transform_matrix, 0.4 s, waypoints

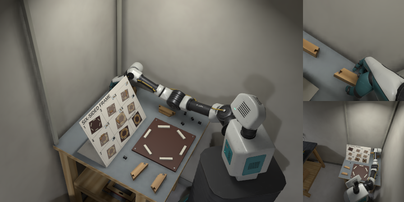R 577 -662 24, 13 21 -97, 84 -54 0, 32, tips 15 15 125, 15 80 125, 6 44 74, -10 41 66, -22 39 60. Base. Camera 713 788 1390, -18 -69 -70, -98 18 7
matrix: 0.520 0.845 0.128 0.577 0.819 -0.536 0.205 -0.662 0.242 -0.002 -0.970 0.024; gripper: 0.032; thumb: 0.015 0.015 0.125; index: 0.015 0.080 0.125; middle: 0.006 0.044 0.074; ring: -0.010 0.041 0.066; little: -0.022 0.039 0.060
base: 0.000 0.000 0.000

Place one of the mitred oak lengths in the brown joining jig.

matrix: 0.520 0.845 0.129 0.576 0.819 -0.536 0.205 -0.662 0.242 -0.001 -0.970 0.023; gripper: 0.024; thumb: 0.015 0.021 0.125; index: 0.015 0.075 0.125; little: -0.021 0.040 0.060
